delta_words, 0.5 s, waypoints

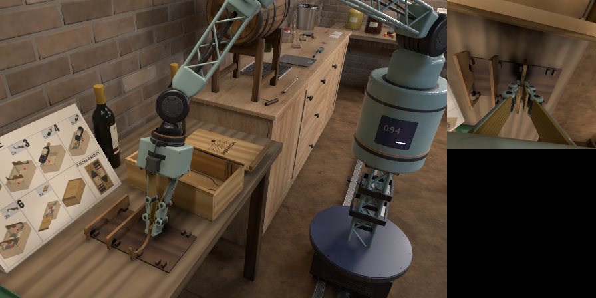R -169 686 718, -16 94 -31, 89 0 -45, 7. Camera 730, 2 52 86, 100 -3 0

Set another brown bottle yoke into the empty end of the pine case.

R right 9 up 95 away 10 tipnear 1 tipright 1 close 7
